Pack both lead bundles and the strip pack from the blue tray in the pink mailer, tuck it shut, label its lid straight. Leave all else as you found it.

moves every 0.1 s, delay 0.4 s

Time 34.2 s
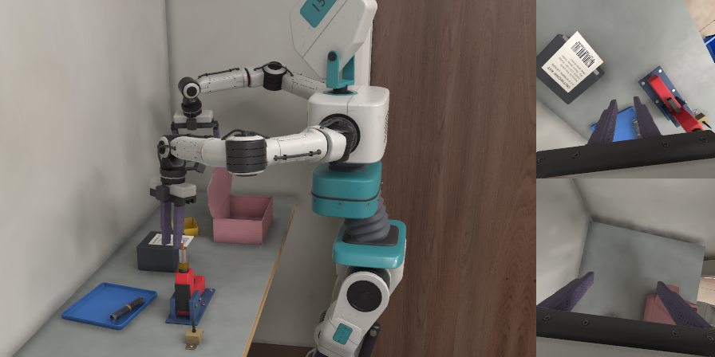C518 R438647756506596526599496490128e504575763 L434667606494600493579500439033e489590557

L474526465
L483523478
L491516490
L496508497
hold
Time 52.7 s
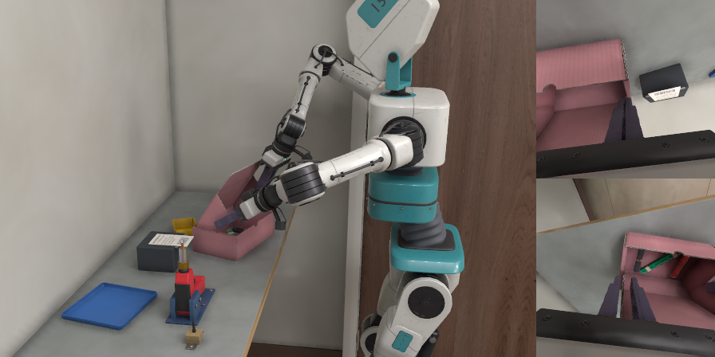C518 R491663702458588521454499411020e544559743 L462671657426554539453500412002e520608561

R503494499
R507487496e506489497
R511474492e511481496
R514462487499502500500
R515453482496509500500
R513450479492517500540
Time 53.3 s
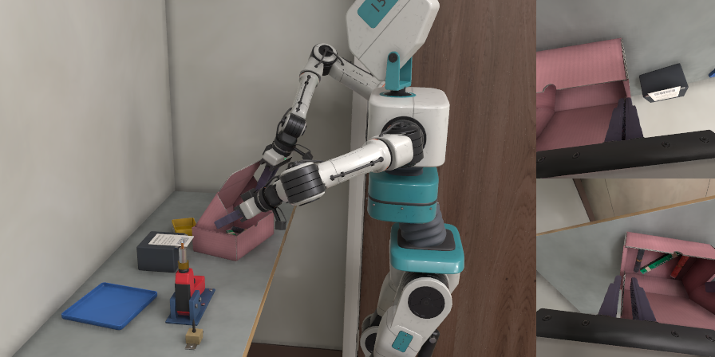C518 R492662702458588521453499412020e544559743 L462671657426554539453500412002e520608561

R506455478486526501540e513484495
R498463480482534501540e509489495
R489472485479537501540e503496498
R480478491479538502540e499500501
R473483497479539502540e497504503
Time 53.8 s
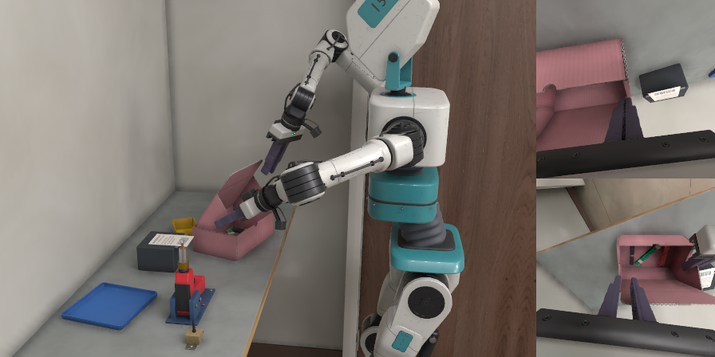C518 R499639693461590520438492422020e552548742 L462671657426554539453500412002e520608561

R468487499479539502520e495507503
R463492500479538502500e492509501
R461499498481535502500e490511497
R465508495485527502500
R473515491490518501500
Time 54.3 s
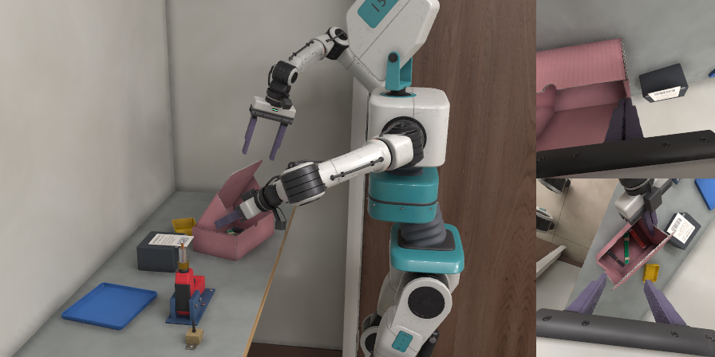C518 R490626687470595508405471489078e553546741 L462671657426554539453500412002e520608561

R489518489494509499500
R505520488496503497500
R513523489496500494500
R515528489495499492500
R512532492495499491500
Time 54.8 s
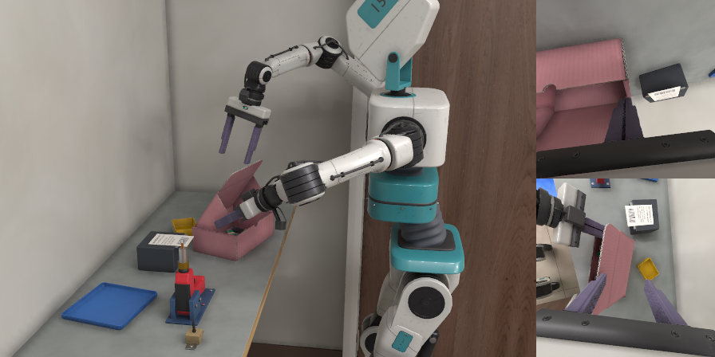C518 R473628684471596496414476545078e547553739 L462671657426554539453500412002e520608561

R508534495495500491500e489521502
R502534499494500490500e488524501
R497533501494500490500
R493532504495500491500
R490528505496499492500 L500500500499500499512
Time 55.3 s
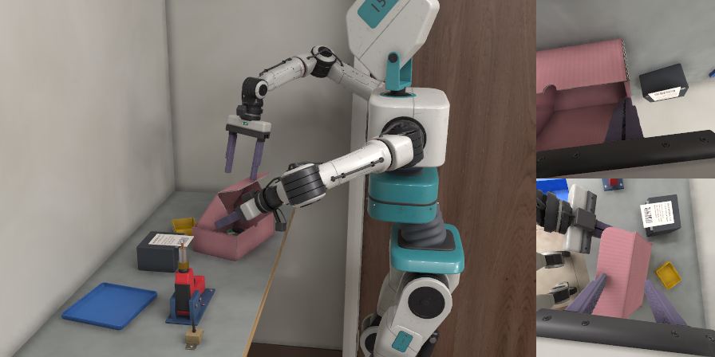C518 R479642680484598489412491547078e542560739 L462671657425553540453500412002e521609560

R491521505497499495500
R493513505498500497500
R496507503
hold
R499503501501499501497
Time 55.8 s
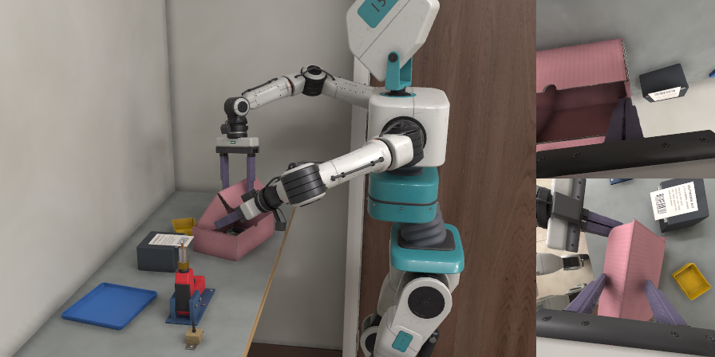C518 R476657681502598479412512547079e535575738 L462671657425553540453500412002e521608560

R499503501501499501509
hold
hold
hold
hold
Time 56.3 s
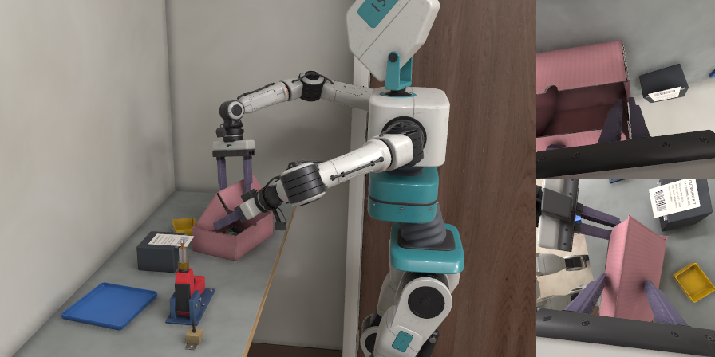C518 R475658682504597478413515547079e534580736 L462671657426554539453500412014e520608561

hold
L499500500
hold
L498500501
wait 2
L500500500
L501499500
L505496497
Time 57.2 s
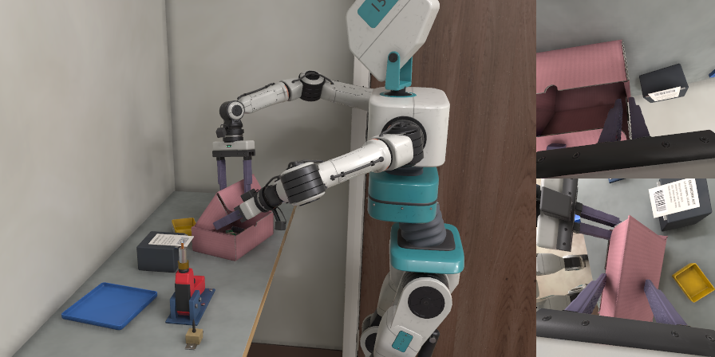C518 R474659682504598478413514547078e534580736 L462671657426554539453500412014e520608561

L511492494
L519485488
L523480482
L515481475
L502486472498501500520
R501504500501500502500 L486496476492505501500e513483485
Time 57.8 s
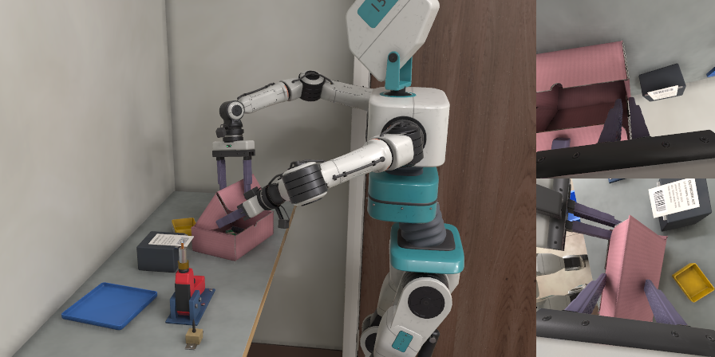C518 R474659682504598478413514547078e534580736 L466669655426554540453500412014e521607559

R502506500502500504500 L476506483485510502500
R503511499504500506500 L474512490476515503500
R504515499505499508500 L478514496469520504500
R505518498506499509500 L481512498465522505500
R506519498506499509500e503487497 L484511498464522505500
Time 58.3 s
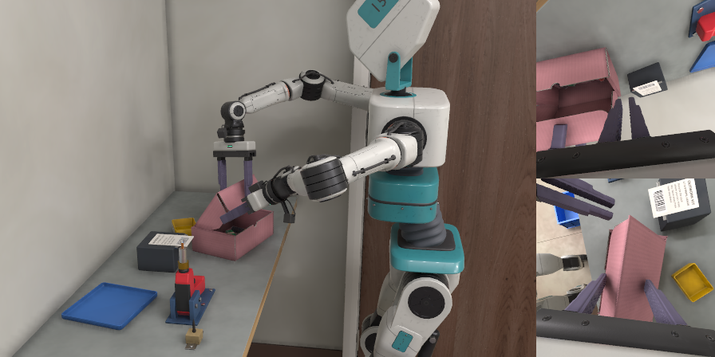C518 R475659681501598479412511547078e534579737 L467662643427556539449492415016e531601547

R506520498505499508500e502489495 L484510497464522505500e481479530
R506521498504499507521e501492492 L483510498465522505500e483491528
R506521498e501491486 L480513499468521504500e484497529
R505519498501500500500e500490482 L478513500473518504500e487502527
R505513498e500495489 L481511500483511503500e490505519
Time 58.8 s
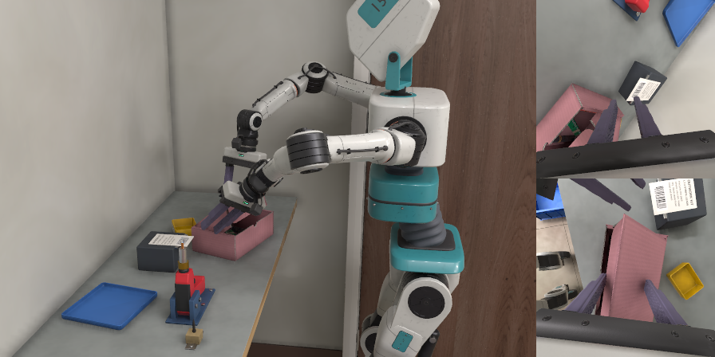C518 R477666680485598488412492547079e536573738 L457668640435572526426448458034e523589557

R507509498499500497500e499501498 L486509500492505501500e495505513
R507506498498499497500 L492504501497502501500
R507506498498499497500 L498501500
R507509498499500496500
R504511498499500496500
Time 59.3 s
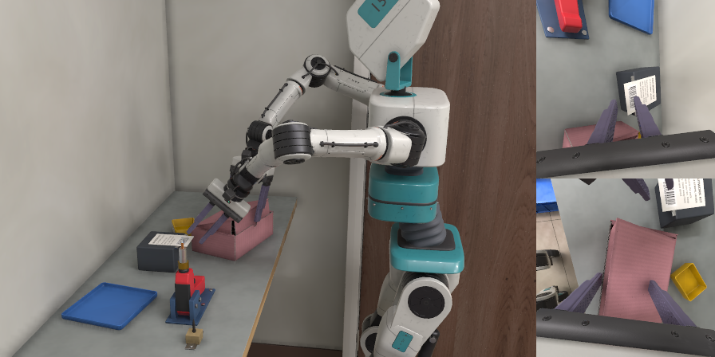C518 R480673679479597491413485547100e537567731 L447674640437577510424436510034e515587571

R503512499498500496500
R502510499498500497500
R502508500
R502507500499499498500
hold
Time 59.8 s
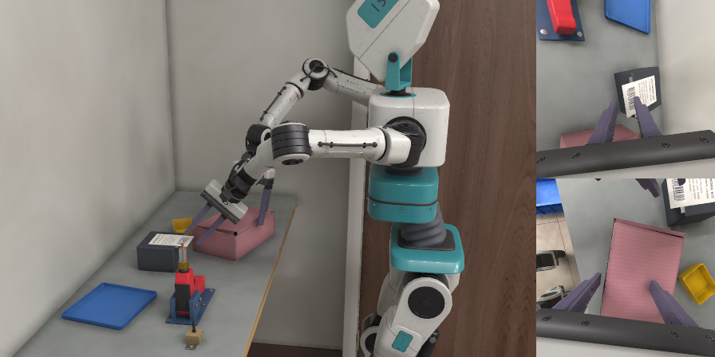C518 R481676678483598489412490547100e536569731 L445675640436576510424436512034e514588572

hold
R502501500
R502493500
R502479500
R501467499
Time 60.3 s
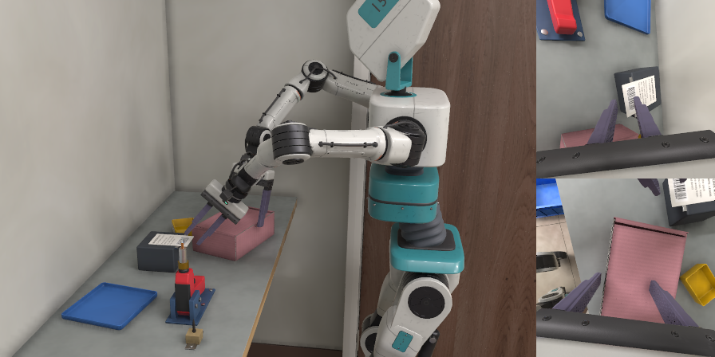C518 R481677678484598488412491547100e536571732 L446675640436576510424435511034e514588572

R500470499
R500481500e505489500
R500491500
hold
R500500500
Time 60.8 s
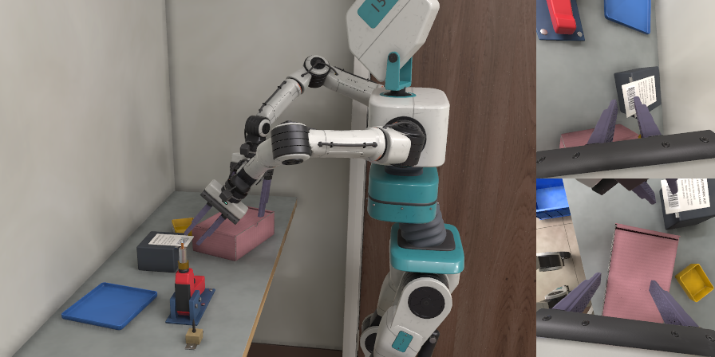C518 R482667678485598487412493547100e537568734 L445675640436576510424436511034e514588572

hold
R499500501
R495497507 L498501501
R490494516501500499500 L495502501
R482489531 L490503502
R474484543501500498500 L487502503
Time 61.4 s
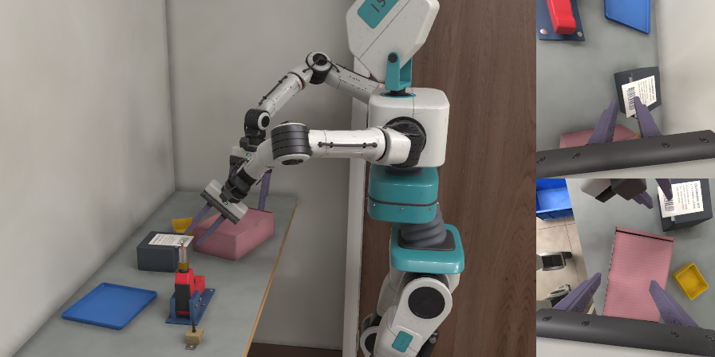C518 R482664678486598487412493547100e539565735 L445675640436576510424436511034e514588572

R470481550502500498500 L489500503
R469481551502500498500 L492498501500499500500
R469481550502500498500 L496497500
R471483546502500498500 L498497500500500500466
R479487535
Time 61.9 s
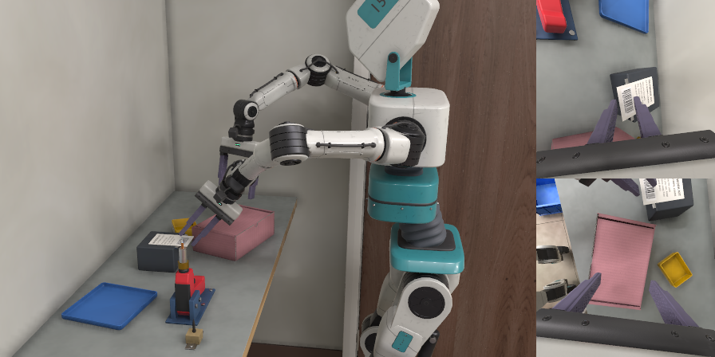C518 R472658693488599489412494546100e539567740 L441676641436576510424436511034e513589574

R487492522 L500499500
R493496510501501500500 L501498500
L500496500
L496497501
hold
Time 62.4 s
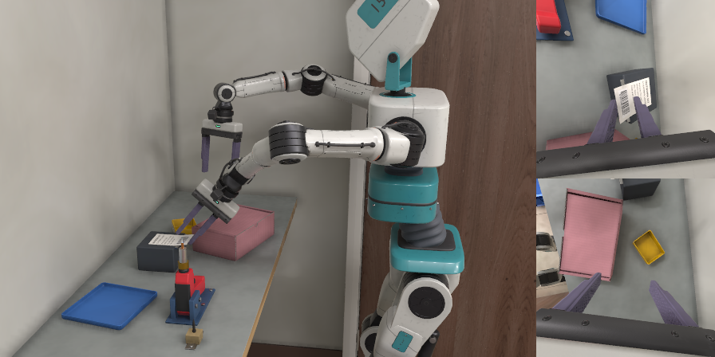C518 R458649716491599491411496546100e536576741 L439675641437577510424436511034e513588575

hold
hold
hold
hold
hold
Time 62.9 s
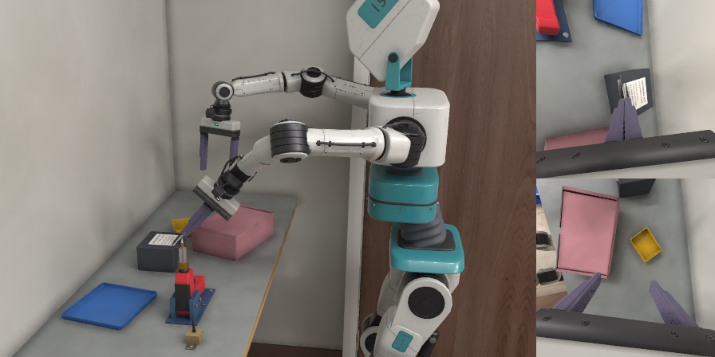C518 R457649717491599492412496547100e536577740 L440672641435575510425434511000e513587574

L502502500
L502495500
L504482502
L507470506e503482500
L513468515e502478506
L521474527500501499500
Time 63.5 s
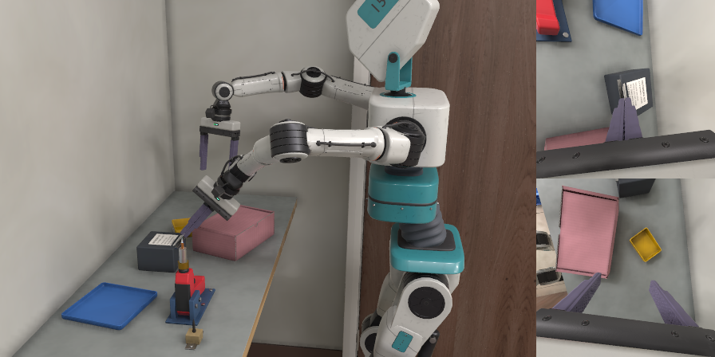C518 R457649717491599492412496547100e536577740 L439672641436576510425435511000e513587574

L529483537499504499500
L535489544499508499500
L538492547499513499500
L538491548500517499500e498490518
L537490546500518498500
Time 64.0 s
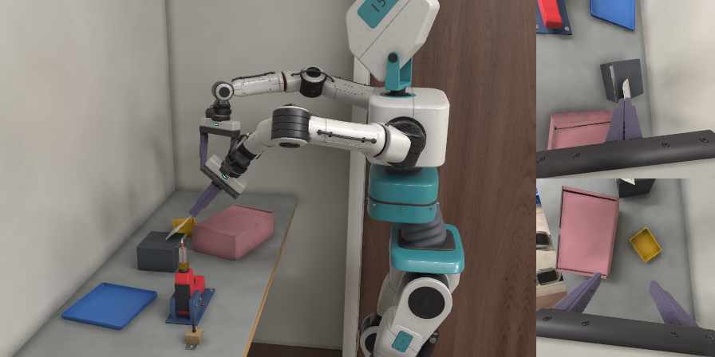C518 R457649717491599492412496547100e536577740 L447658650437577511424436512000e514579576

L534491541499516498500
L525494531500510499500
L515496519500505499500
L507498508
L502499503501501500500
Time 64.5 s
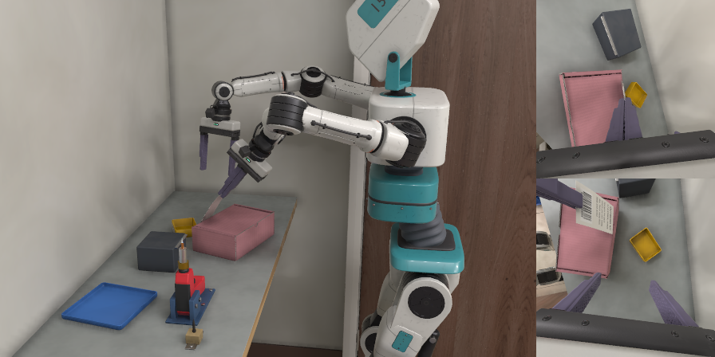C518 R457649717491599492412496547100e536577740 L466653675443578526429438533000e512574587

hold
L499501499
hold
L500503500
L501506500
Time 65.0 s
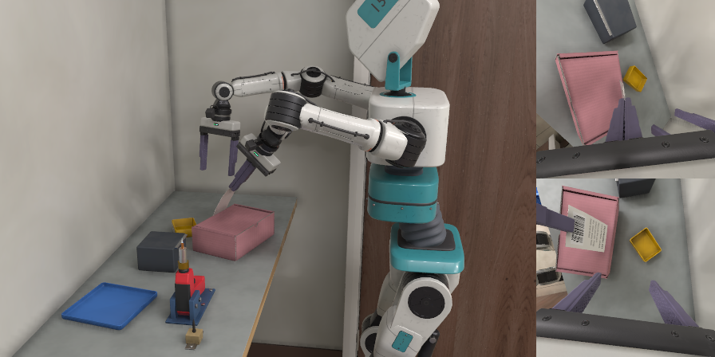C518 R457649717491599492412496547100e536577740 L472651682446579530431438538000e511573592

L502510499
L504512498
L506513497
L508514495e499503500
L510514494e499504499
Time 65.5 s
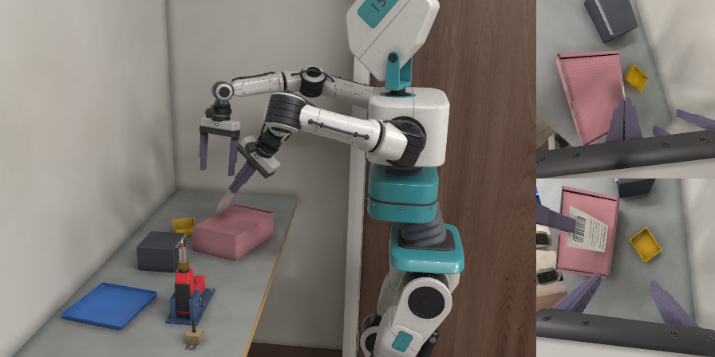C518 R457649717491599492412496547100e536577740 L472653682446579530431438538000e511574591

L510513495
L509515494
L508515495
L507515496
L506514496
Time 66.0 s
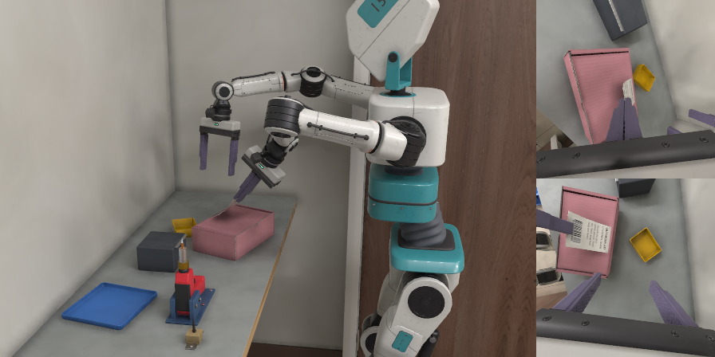C518 R457649717491599492412496547100e536577740 L476660680446579530431438538000e510577591

L505511497
L503506498500500500516
L502503499
hold
hold
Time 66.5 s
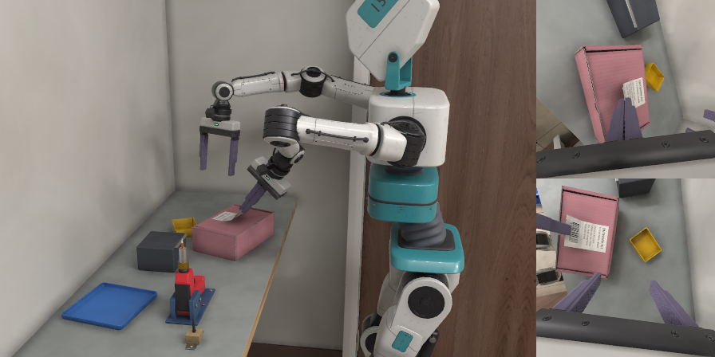C518 R457649717491599492412496547100e536577740 L480668678446579530431438538000e509582590

L500500500
hold
hold
hold
L502497499
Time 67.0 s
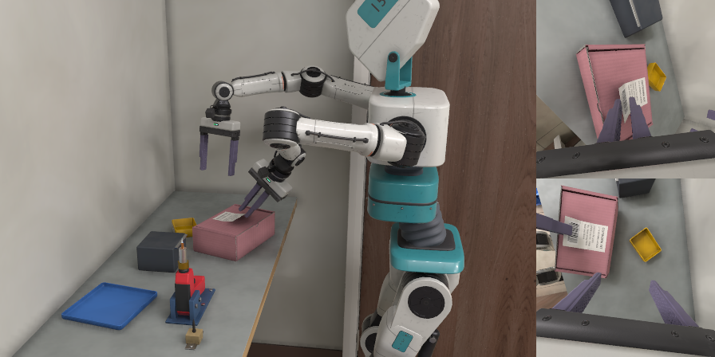C518 R457649717491599492412496547100e536577740 L481669677446579530431438538016e509583590

L505494497
L511491493499500498500
L517489490498499497500
L518487490495500493500e505481496
L515487491493500488500e507476501
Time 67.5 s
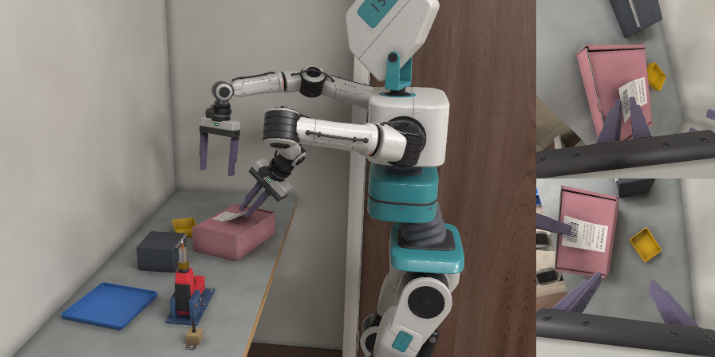C518 R457649717491599492412496547100e536577740 L481668677446579530431438538016e509583590

L503487497490499483500e505479508
L491488504487500479500
L482492512488500479500
L477499516489500480500
L476508516490500482500
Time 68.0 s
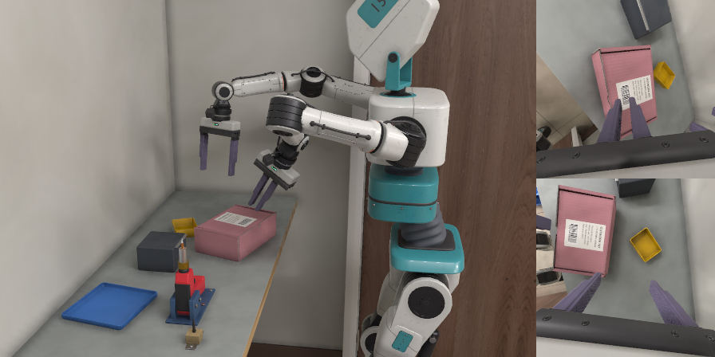C518 R457649717491599492412496547100e536577740 L489662672457587523423451542016e511575588

L475513515492500486500
L479514512495500491500
L486511508498500496500
L492506503499500499500
hold
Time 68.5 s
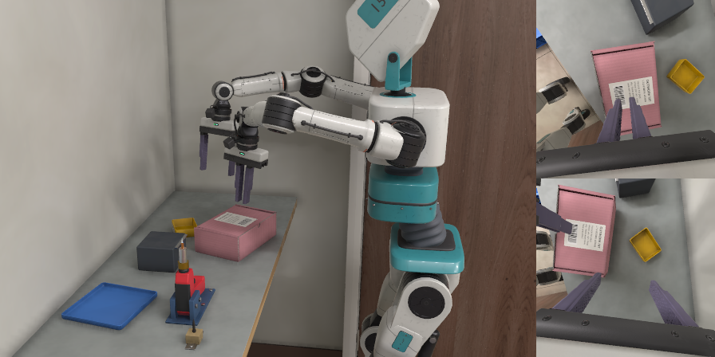C518 R457649717491599492412496547100e536577740 L478661679493600504413492548016e509578605

L498500500
hold
L499500500
L500503500
L501508500
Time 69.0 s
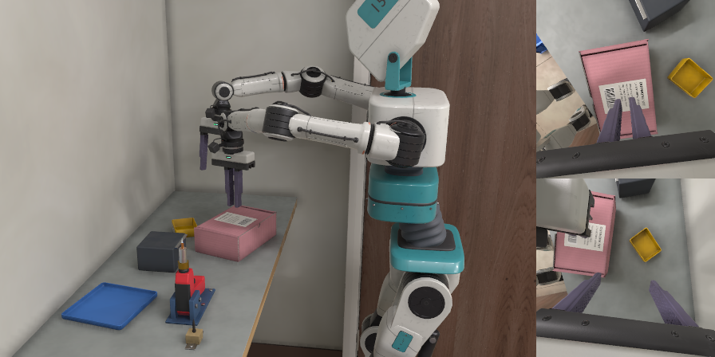C518 R457649717491599492412496547100e536577740 L473665682501600500412501548016e509585617

L501515499
L502522498500499500500e499507500
L502522499
L501517500
L500511500
L500506500
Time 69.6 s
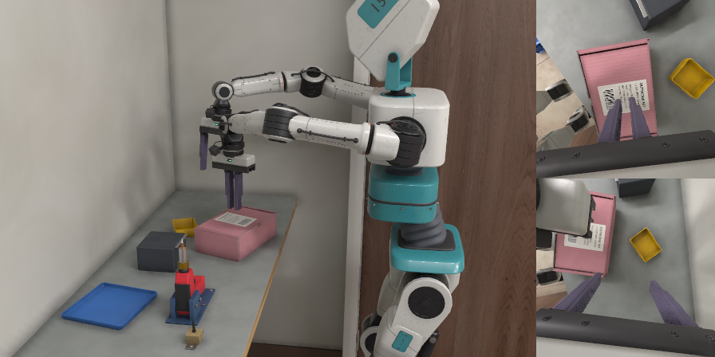C518 R457649717491599492412496547100e536577740 L473669682500600500412500548016e508587617

L500503500
hold
L500497500
L500490500
L500486500
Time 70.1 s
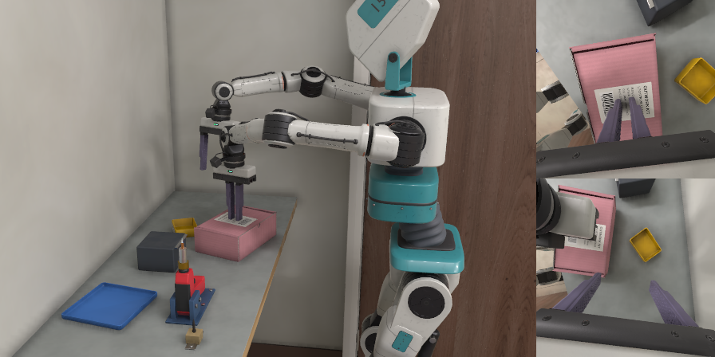C518 R457649717491599492412496547100e536577740 L474676681500600500412500547016e508590617

L500489500500500500540
L500494500500500500540
L500498500500500500540
L500500500500500500540
L500500500500500500540
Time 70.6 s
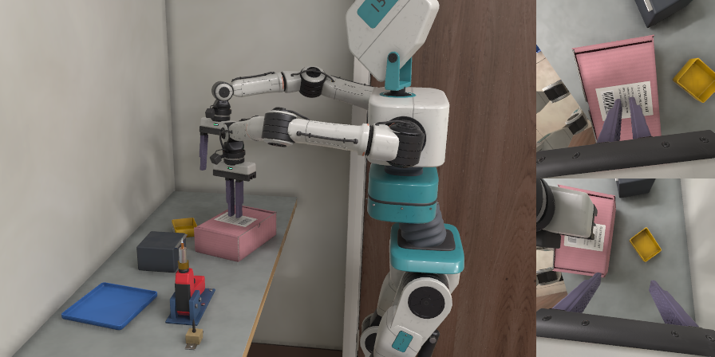C518 R457649717491599492412496547100e536577740 L474673681500600500412500547016e508589617

L500500500500500500538
hold
hold
hold
hold
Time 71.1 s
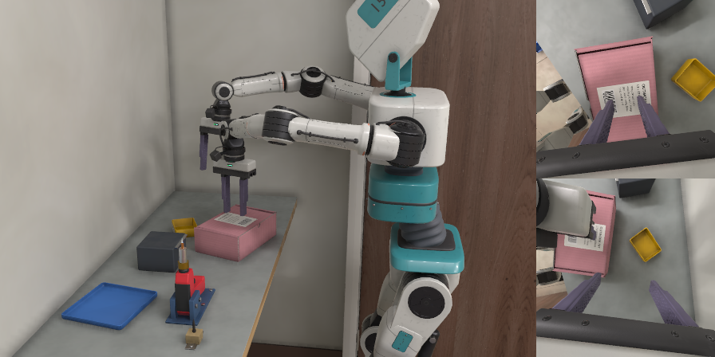C518 R457649717491599492412496547100e536577740 L474671681500600500412500547056e508588617

hold
L500503500
L500506500
L500510500
L500512500
L500510500
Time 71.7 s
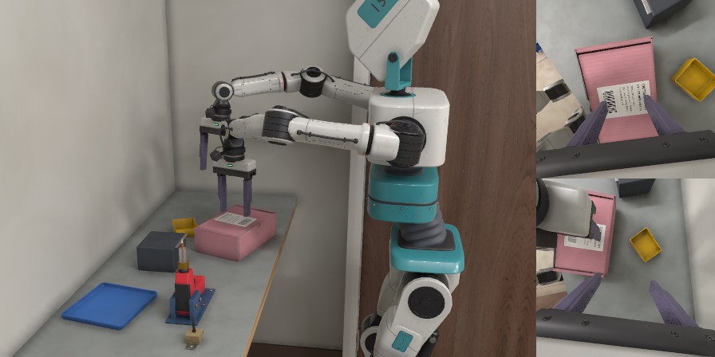C518 R457649717491599492412496547100e536577740 L474671682500600500412500547075e508588617

L500506500
L500504500
hold
hold
L500495499e500495503
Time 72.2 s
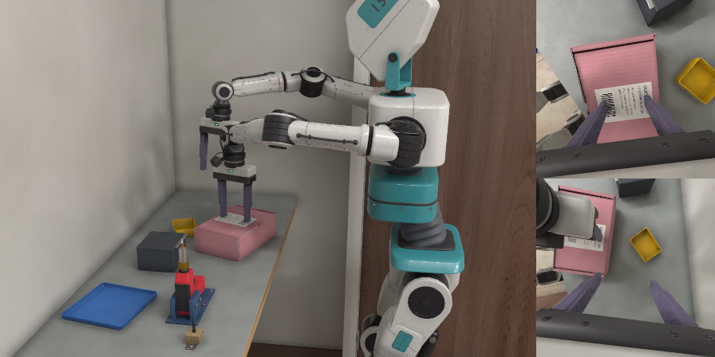C518 R457649717491599492412496547100e536577740 L474676681500600500412500547075e508591617

L500485499e501489500
L500469500e501484499
L501459500e502480498
L500464500e503481499
L500477500
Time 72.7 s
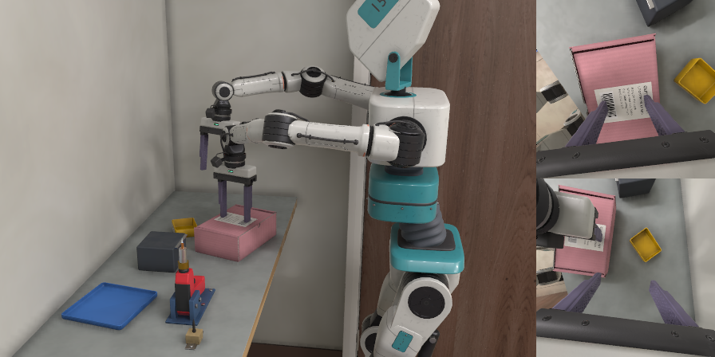C518 R457649717491599492412496547100e536577740 L474676681499600500412499547075e508590617

L500489500
hold
hold
hold
hold
